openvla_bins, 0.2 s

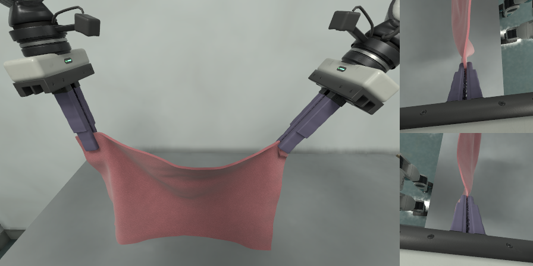R 167 21 382, -53 74 41, 2 -47 88, 3. L -213 19 387, 14 87 47, -1 48 -88, 3. Base. Head -3 29. Camera 757, 0 -88 -48

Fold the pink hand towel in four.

129 128 128 129 127 127 1 128 128 128 128 128 129 0 128 128 128 128 128
